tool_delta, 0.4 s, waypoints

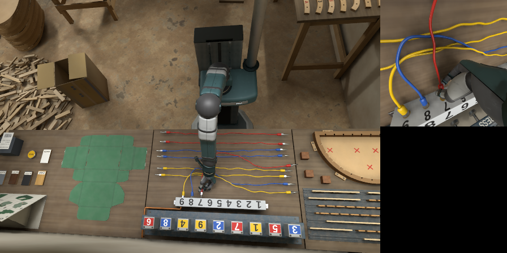R -122 1354 166, -60 48 -64, 64 76 -3, 0, tips 14 35 124, 16 56 125, 7 44 67. Base. Camera 1388, -13 92 37, 99 14 0

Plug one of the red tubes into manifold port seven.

R494498504500500500499t504515495i502485495m500500496 B500500500
